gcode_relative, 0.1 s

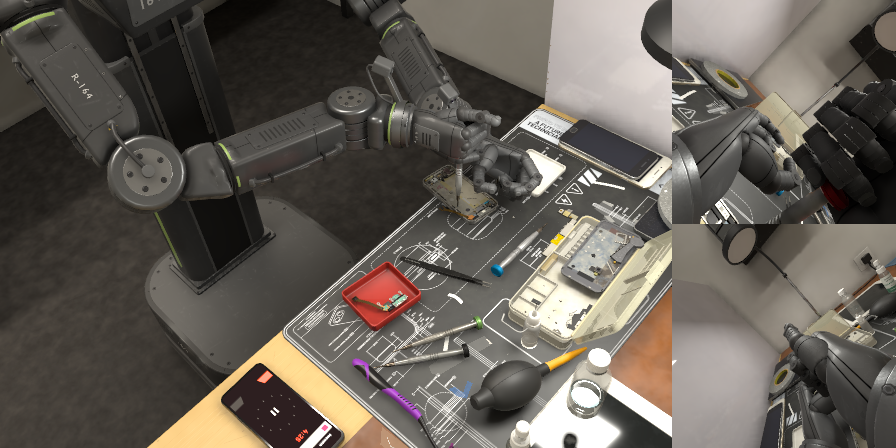R 536 180 157, 40 92 -5, 92 -39 3, 0, tips 46 84 65, 19 39 47, 4 38 45, -11 35 39, -24 37 53. L 593 126 85, 57 -82 0, -82 -57 0, 12, tips 14 -22 91, 14 -57 92, 5 -36 62, -9 -34 55, -18 -33 50. Base. Camera 937 -415 763, -53 39 -75, 69 72 -11

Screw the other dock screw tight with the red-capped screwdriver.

T1 G91 G1 X0.9 Y0.6 Z0.0
T2 G91 G1 X0.0 Y0.0 Z0.0 A0.0 B0.0 C0.0 S11.7
